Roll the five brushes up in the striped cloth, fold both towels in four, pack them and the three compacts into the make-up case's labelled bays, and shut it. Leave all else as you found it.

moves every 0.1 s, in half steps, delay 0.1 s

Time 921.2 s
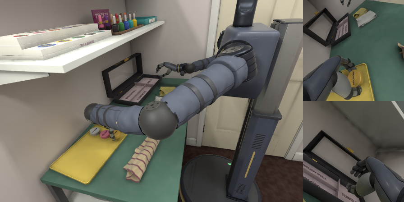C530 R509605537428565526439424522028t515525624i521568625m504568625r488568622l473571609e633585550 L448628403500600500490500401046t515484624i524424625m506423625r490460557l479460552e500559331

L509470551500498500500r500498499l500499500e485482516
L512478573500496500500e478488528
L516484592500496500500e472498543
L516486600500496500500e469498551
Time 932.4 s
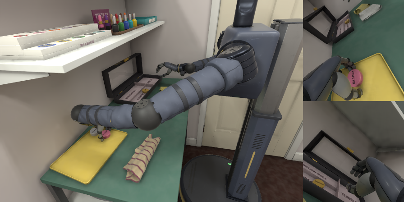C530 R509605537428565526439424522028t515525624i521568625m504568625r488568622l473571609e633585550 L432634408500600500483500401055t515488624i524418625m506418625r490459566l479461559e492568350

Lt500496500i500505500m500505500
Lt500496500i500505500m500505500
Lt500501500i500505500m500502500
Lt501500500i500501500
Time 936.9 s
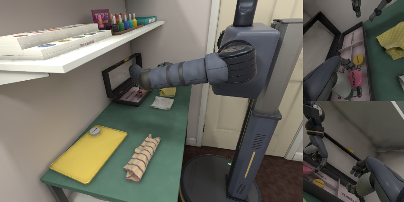C530 R509605537428565526439424522028t515525624i521568625m504568625r488568622l473571609e633585550 L473629511501600500503500400046t515485624i524425626m506424625r490457555l478458551e493565411

L500526500e504506507
Le500504503
hold
L500498500
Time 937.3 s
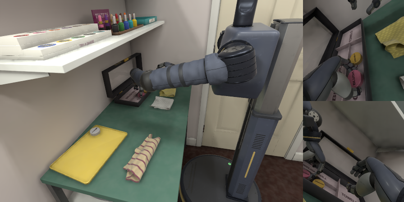C530 R509605537428565526439424522028t515525624i521568625m504568625r488568622l473571609e633585550 L474633511500600500504500400046t515485624i524425626m506424625r490457555l478458551e495567413

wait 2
L500500500
L500502500
L500504500
L500504500
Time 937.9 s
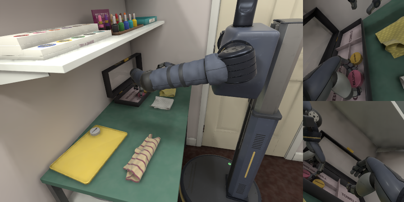C530 R509605537428565526439424522028t515525624i521568625m504568625r488568622l473571609e633585550 L473634511500600500504500400046t515485624i524425626m506424625r490457555l478458551e495568413

hold
L501502499
L501504499
hold
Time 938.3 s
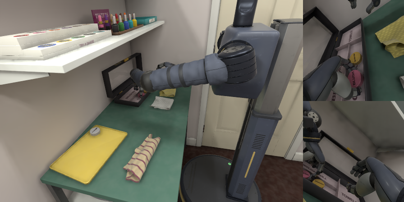C530 R509605537428565526439424522028t515525624i521568625m504568625r488568622l473571609e633585550 L474634511500600500504500400046t515485624i524425625m506424625r490457555l478458551e495568413

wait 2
Lt500493499i500503499m500504499
Lt500499500i500500501m500501500
L500500500t500502500i500498500m500498500
Lt500503500i500497500m500497500
Lt500504500i500496500m500496500
Lt500505500i500494500m500495500r500501502l500501501
Lt500502500r500502506l501502505
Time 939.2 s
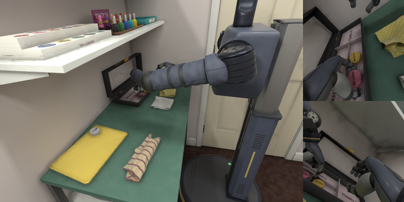C530 R509605537428565526439424522028t515525624i521568625m504568625r488568622l473571609e633585550 L473634511500600500504500400053t515489624i524421626m506420625r490457555l478458551e495568413

Lr500502504l500501504
Lr500502507l501502504
Ll500501504
Lr500501505l501501504
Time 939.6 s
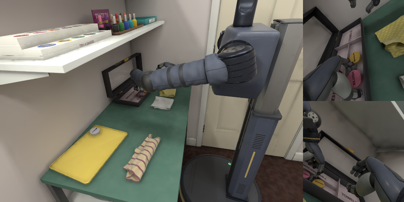C530 R509605537428565526439424522028t515525624i521568625m504568625r488568622l473571609e633585550 L473634511500600500504500400058t515490624i524417626m506417625r490460563l479461556e495568413

Ll500499503
Ll500500502
Ll500500501
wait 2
L500478500t500502501i500497500m500497500
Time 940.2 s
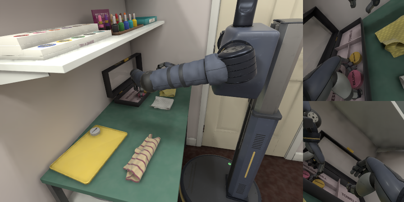C530 R509605537428565526439424522028t515525624i521568625m504568625r488568622l473571609e633585550 L474634511500600500504500400058t515490624i524417626m506417625r490460566l478461559e495568413

L499454496
L491440477t500502500
L483442458
L473456436
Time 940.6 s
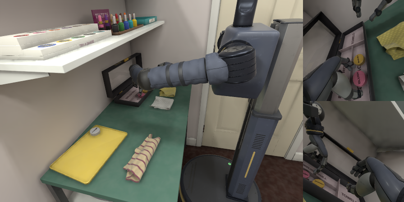C530 R509605537428565526439424522028t515525624i521568625m504568625r488568622l473571609e633585550 L472625508500600500504500400063t514492625i524414626m506414625r490460566l478461559e492564410

L469476424e474482427
L466490418
L464496420
L461500420499502499500
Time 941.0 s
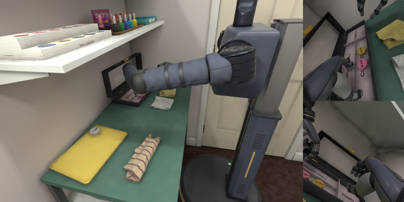C530 R509605537428565526439424522028t515525624i521568625m504568625r488568622l473571609e633585550 L465620492500600500504500400063t514492624i524414626m506414625r490460566l478461559e487560395

L460500418
L457498418500502500500e495498436
L459498417500502500500e497496441
L457500418500504500500e503498441
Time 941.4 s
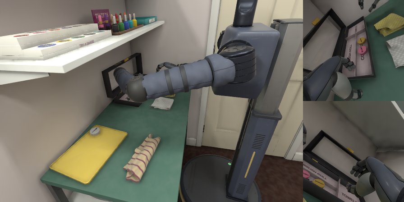C530 R509605537428565526439424522028t515525624i521568625m504568625r488568622l473571609e633585550 L456620473500600500502500400063t514492624i524414626m506414625r490460566l478461559e485561377

L457500418
L454500418
L456500420499502499500
L453500420
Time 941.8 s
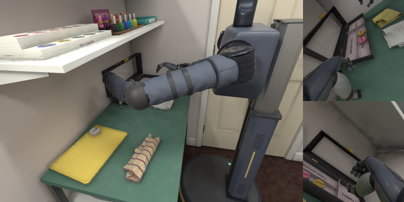C530 R509605537428565526439424522028t515525624i521568625m504568625r488568622l473571609e633585550 L447620458500600500501500400063t514492624i524414626m506414625r490460566l478461559e486561368

L452502421500502500500
L449504421500502500500
L447504422500504500500e503496483
L446506424
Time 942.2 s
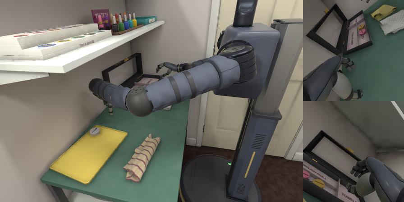C530 R509605537428565526439424522028t515525624i521568625m504568625r488568622l473571609e633585550 L435621439500600500498501400063t514492624i524414626m506414625r490460566l478461559e488562360

L447506425499502501500
L449510427
L450512431499502499500
L459518442
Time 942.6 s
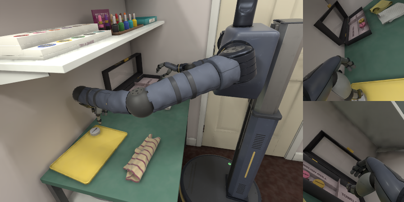C530 R509605537428565526439424522028t515525624i521568625m504568625r488568622l473571609e633585550 L425622425500600500497500400063t514492624i524414626m506414625r490460566l478461559e488563360

L467524453
L477526466499500501500
L486524477
L491514489
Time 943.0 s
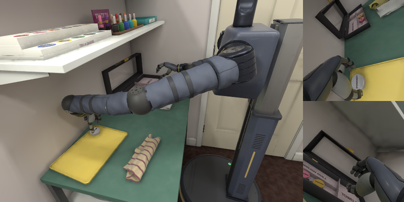C530 R509605537428565526439424522028t515525624i521568625m504568625r488568622l473571609e633585550 L419627416500600500497500400063t514492624i524414626m506414625r490460566l478461559e487564366

hold
hold
hold
L499504501
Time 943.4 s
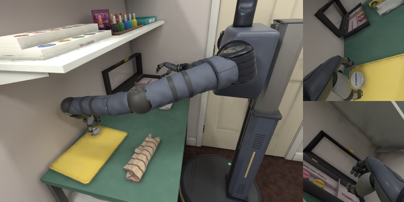C530 R509605537428565526439424522028t515525624i521568625m504568625r488568622l473571609e633585550 L418628415500600500497500400063t514492624i524414626m506414625r490460566l478461559e487565368

L496510501
L496516501
L494520500
L497520500
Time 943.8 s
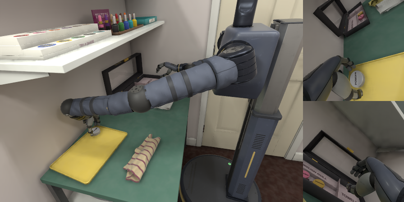C530 R509605537428565526439424522028t515525624i521568625m504568625r488568622l473571609e633585550 L417631415500600500497500400063t514492624i524414626m506414625r490460566l478461559e487566372

L500516500
L500512500
L500508500
L500504500
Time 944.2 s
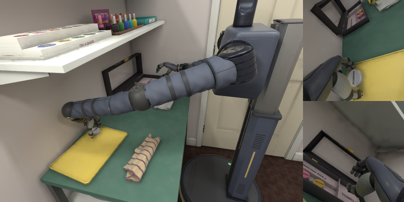C530 R509605537428565526439424522028t515525624i521568625m504568625r488568622l473571609e633585550 L417634415500600500497500400063t514492624i524414626m506414625r490460566l478461559e487567375

hold
hold
Lt501495500i500503500m500504500
Lt501494500i500504500m500505500
Lm500505500
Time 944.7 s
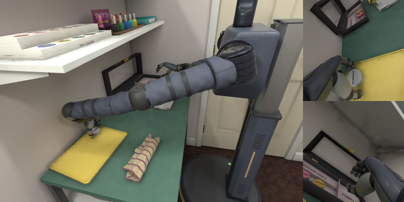C530 R509605537428565526439424522028t515525624i521568625m504568625r488568622l473571609e633585550 L417634415500600500497500400060t515490624i524415626m506416625r490460566l478461559e487567375

Lt500495500i500504500m500505500
Lt500496500i500505500m500505500
Lt500496500i500505500m500505500
Lt500501500i500505500m500501500
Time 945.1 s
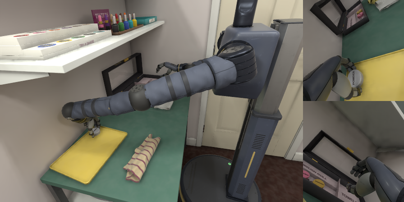C530 R509605537428565526439424522028t515525624i521568625m504568625r488568622l473571609e633585550 L417634415500600500497500400049t515485624i524422626m506422626r490460566l478461559e487567375

Li500506500
Lt500499500i500501500m500501500
Lt500492499i499502499m500504499
Lt501487499i499503499m500506499r500500497l501500498
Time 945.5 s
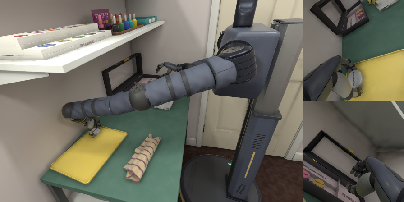C530 R509605537428565526439424522028t515525624i521568625m504568625r488568622l473571609e633585550 L417634415500600500497500400048t515486624i524424626m506423626r490460566l478461559e487567375

Lt501485498i499506499m500507498
Ll501499497
Li499507499m500508498r500500497l501500497
hold
Lr500500497l500500498
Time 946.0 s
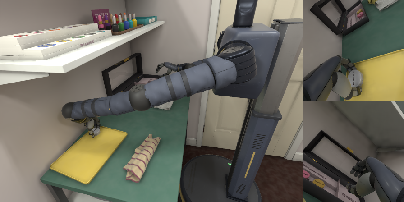C530 R509605537428565526439424522028t515525624i521568625m504568625r488568622l473571609e633585550 L417634415500600500497500400046t515484624i524424625m506423625r491460562l479461556e487567375

Lr500500497l500500498
hold
Li500507499r500499497l500499498
L500496500
L501476501
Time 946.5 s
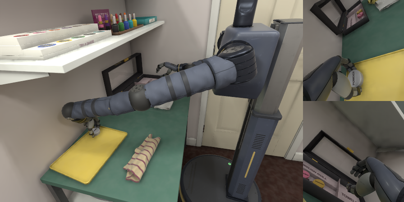C530 R509605537428565526439424522028t515525624i521568625m504568625r488568622l473571609e633585550 L417634415500600500497500400046t515484624i524424625m506423625r491460558l479461553e487567375

L503456503r499499499l500499499
L511450508e501478448
L520458520e504480450
L537470539500498500500r500498499l500499499e505486449
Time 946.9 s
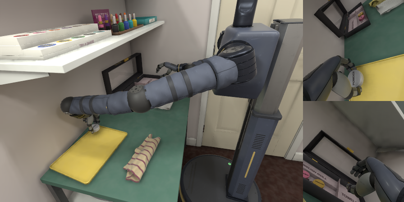C530 R509605537428565526439424522028t515525624i521568625m504568625r488568622l473571609e633585550 L418627416500600500497500400046t515484624i524424625m506423625r490459557l479459552e487564368

L550478558
L561482575501496499500
L564486583
L563492585500498500500
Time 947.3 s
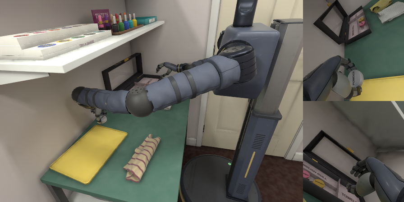C530 R509605537428565526439424522028t515525624i521568625m504568625r488568622l473571609e633585550 L430621430500600500499500400046t515484624i524424625m506423625r490457556l478458551e488562359

L558494583500498500500
L553496580503496500500e494494517
L548498576
L547498575500498500500
